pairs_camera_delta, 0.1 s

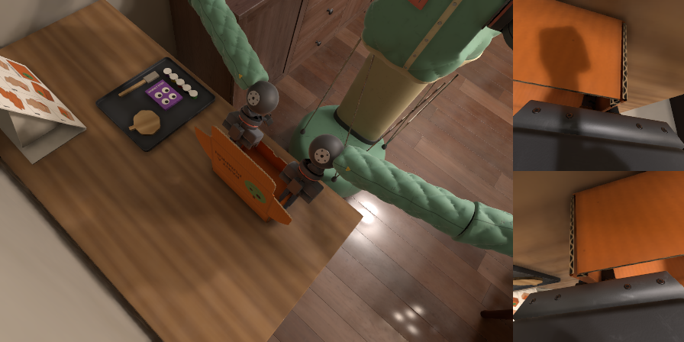R -85 -52 946, -49 69 54, 70 67 -23, 9. L 74 97 892, -49 70 52, 71 67 -23, 10. Base. Camera 866, 11 -42 -90

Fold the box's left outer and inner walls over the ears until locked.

R: position x=+1 y=+1 z=-1 rotation rx=-0.7 ry=-0.5 rz=+0.2 grip=+18 | L: position x=-4 y=+7 z=+17 rotation rx=+0.2 ry=+0.0 rz=+0.1 grip=-1
